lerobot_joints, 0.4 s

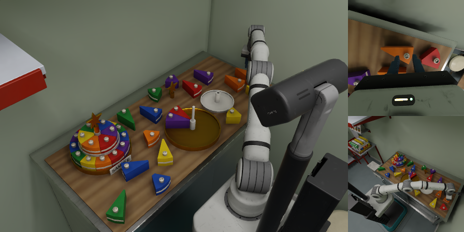R joints 56 60 38 -3 71 14, 487 -652 1008, 7 -18 -98, -94 -34 0, 35. Torso joints 511. Base. Camera -180 646 1941, 51 -53 -68, -72 -69 0
{"j1.pos": 56.0, "j2.pos": 60.4, "j3.pos": 38.2, "j4.pos": -2.7, "j5.pos": 70.7, "j6.pos": 14.5, "grip.pos": 32, "t1.pos": 510.6, "forward.pos": 0.0, "left.pos": 0.0, "turn_left.pos": 0.0}

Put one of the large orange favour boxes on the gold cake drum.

{"j1.pos": 56.1, "j2.pos": 60.8, "j3.pos": 41.7, "j4.pos": -2.7, "j5.pos": 66.8, "j6.pos": 14.0, "grip.pos": 26, "t1.pos": 510.6, "forward.pos": 0.0, "left.pos": 0.0, "turn_left.pos": 0.0}
